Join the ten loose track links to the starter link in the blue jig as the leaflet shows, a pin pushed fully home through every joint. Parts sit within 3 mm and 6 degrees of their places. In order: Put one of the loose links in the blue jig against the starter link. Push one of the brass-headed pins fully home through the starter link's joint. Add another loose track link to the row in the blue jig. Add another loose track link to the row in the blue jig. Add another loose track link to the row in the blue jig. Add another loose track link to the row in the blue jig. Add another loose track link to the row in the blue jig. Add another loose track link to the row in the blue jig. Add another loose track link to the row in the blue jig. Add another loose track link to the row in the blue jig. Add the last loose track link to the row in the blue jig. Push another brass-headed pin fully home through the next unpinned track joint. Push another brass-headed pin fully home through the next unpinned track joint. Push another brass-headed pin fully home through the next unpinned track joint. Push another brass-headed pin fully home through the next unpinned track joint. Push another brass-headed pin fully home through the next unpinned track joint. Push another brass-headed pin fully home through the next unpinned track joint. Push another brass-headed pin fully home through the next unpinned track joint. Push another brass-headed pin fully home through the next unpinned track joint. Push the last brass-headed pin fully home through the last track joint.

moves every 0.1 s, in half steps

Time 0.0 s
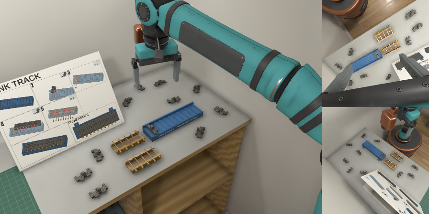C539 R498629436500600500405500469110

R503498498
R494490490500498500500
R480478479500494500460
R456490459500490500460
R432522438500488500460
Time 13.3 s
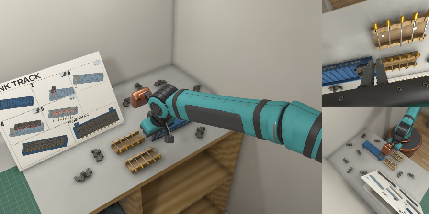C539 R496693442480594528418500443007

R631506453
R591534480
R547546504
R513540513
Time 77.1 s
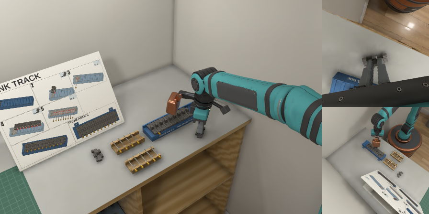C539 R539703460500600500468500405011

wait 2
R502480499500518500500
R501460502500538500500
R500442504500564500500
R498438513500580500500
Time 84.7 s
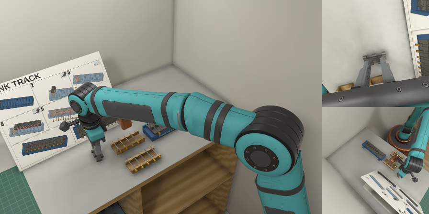C539 R443700433500600500450500587024

R503524498
hold
R502504499
hold
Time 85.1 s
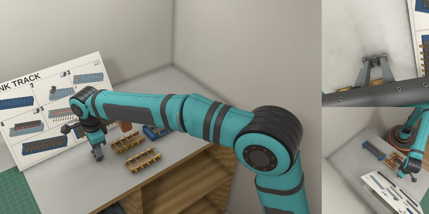C539 R443703433500600500450500587024

R502498499500500500476
hold
hold
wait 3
R509468504
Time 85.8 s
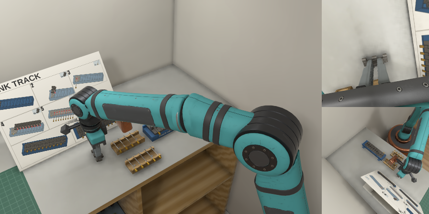C539 R443703433500600500450500587011

R521442511
R553420529500498500500
R585416547
R612430565500496500500
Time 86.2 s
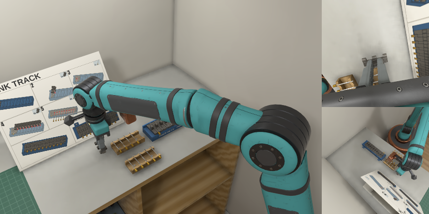C539 R449694436500600500449500586011

R628444576
R635460579500496500500
R639468582
R639474582502496499500
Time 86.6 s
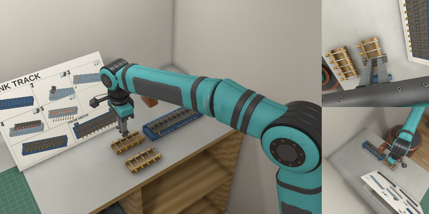C539 R469686449499600499448500585011

R642478582
R640482583502496499500
R642482582
R642484582
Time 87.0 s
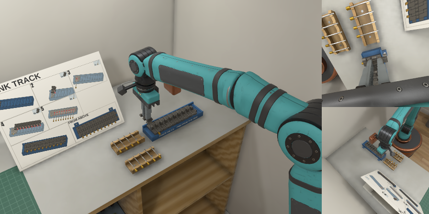C539 R490684462499600499446500584011

R642486582502498499500
R641488585502496499500
R641490585
R641498585501496497500
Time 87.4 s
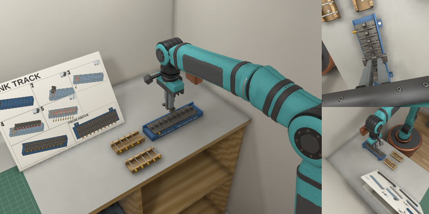C539 R512682475499600499445500583011

R640506583
R632524579501498497500
R618542571502498499500
R587558550502498499500
